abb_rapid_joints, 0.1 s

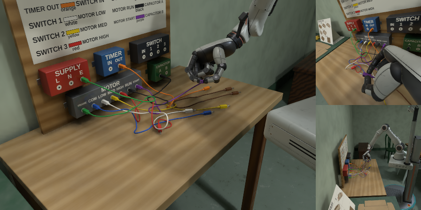R joints 11 37 112 43 75 -101, 501 141 119, -52 53 -67, 77 64 -8, 0, tips 25 51 154, 26 79 157, 9 64 89, -14 62 79, -31 60 72. Torso joints 576. Base. Camera -189 637 497, 79 -37 -48, -44 -90 -4
MoveAbsJ [11.0,37.1,112.3,43.4,74.5,-101.3], vmax, fine, tool0;
g_MoveTo 0.0;
Set_thumb [25.0,51.4,154.0];
Set_index [25.9,78.9,156.6];
Set_middle [9.4,64.2,88.5];
Set_ring [-14.3,61.5,78.8];
Set_little [-31.3,60.0,71.5];
Set_torso [576.2];
Set_base [0.0,0.0,0.0];

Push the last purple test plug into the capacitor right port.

MoveAbsJ [12.3,35.7,114.2,49.3,70.4,-96.9], vmax, fine, tool0;
Set_thumb [28.7,70.7,144.0];
Set_index [30.2,59.9,144.8];
Set_middle [9.4,63.8,88.2];
Set_ring [-14.5,61.7,78.2];
Set_little [-30.6,60.2,71.3];
Set_base [0.0,0.1,0.0];
